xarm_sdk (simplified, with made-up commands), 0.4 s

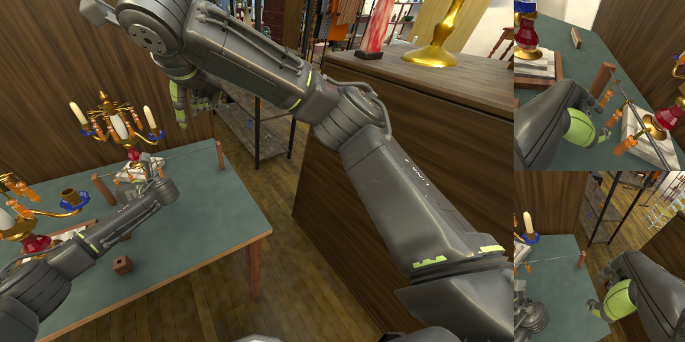R 523 17 372, 13 22 -97, 87 -50 0, 19, tips 15 23 124, 15 71 126, 6 43 74, -10 40 66, -22 39 59. L 672 272 80, 84 19 -50, 22 -98 0, 13, tips 15 -27 125, 15 -66 125, 6 -44 74, -10 -40 66, -22 -39 59. Base. Head -15 42. Camera 104 -21 571, 72 -19 -67, -26 -97 0
right.set_servo_cartesian([523.1, 17.2, 371.9, 179.9, -15.0, 60.1])
right.set_gripper_position(169)
right.move_thumb(15.2, 23.0, 124.1)
right.move_index(15.2, 70.9, 125.9)
right.move_middle(6.1, 43.3, 74.1)
right.move_ring(-10.0, 40.2, 66.1)
right.move_little(-21.5, 38.9, 59.4)
left.set_servo_cartesian([671.8, 272.0, 80.5, -179.9, -59.7, 12.4])
left.set_gripper_position(112)
left.move_thumb(14.7, -27.0, 124.6)
left.move_index(15.2, -65.9, 125.4)
left.move_middle(6.4, -43.5, 74.3)
left.move_ring(-9.8, -40.2, 66.1)
left.move_little(-21.6, -39.2, 59.4)
base.move(0.0, 0.0, 0.0)
head.move(-15.0, 41.9)

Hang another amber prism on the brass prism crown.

right.set_servo_cartesian([523.4, 17.0, 371.4, 179.9, -15.0, 60.1])
right.set_gripper_position(166)
right.move_thumb(15.3, 23.1, 124.1)
right.move_index(15.2, 70.5, 125.9)
right.move_middle(6.0, 43.8, 73.8)
right.move_ring(-10.1, 40.2, 65.2)
right.move_little(-21.6, 39.1, 58.9)
left.set_servo_cartesian([695.4, 276.8, 69.4, -179.8, -59.8, 12.3])
left.set_gripper_position(108)
left.move_thumb(14.8, -27.1, 124.6)
left.move_index(14.7, -65.9, 125.5)
left.move_middle(6.3, -43.4, 73.8)
left.move_ring(-9.8, -40.0, 65.6)
left.move_little(-21.4, -39.2, 59.4)
